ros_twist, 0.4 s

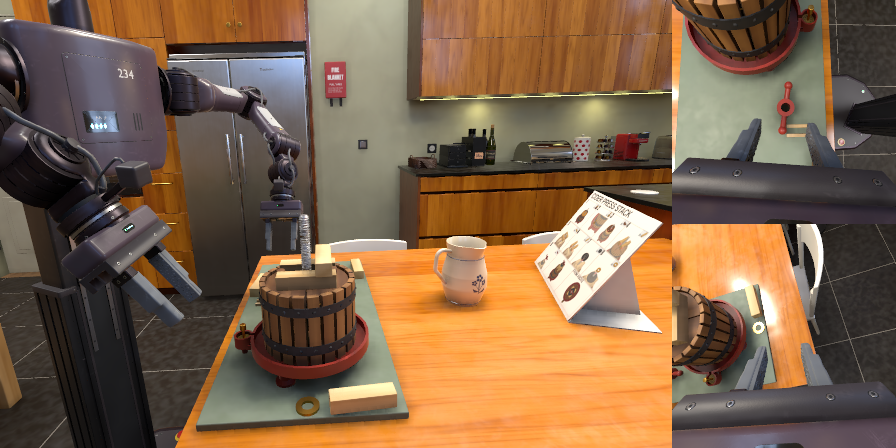R 501 -219 1062, 49 30 -82, 33 -93 -15, 40. L 327 268 965, 17 -42 -89, -93 -37 0, 54. Base. Camera 854 -511 1265, -41 88 -25, 91 41 -3

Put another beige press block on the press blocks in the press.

right_twist: {linear: {x: 0.106, y: 0.131, z: -0.169}, angular: {x: -0.12, y: -0.01, z: 0.16}}
right_gripper: {position: 0.040}
left_twist: {linear: {x: -0.161, y: 0.108, z: -0.117}, angular: {x: -0.01, y: 0.00, z: -0.05}}
left_gripper: {position: 0.054}
cmd_vel: {linear: {x: 0.000, y: 0.000}, angular: {z: 0.000}}
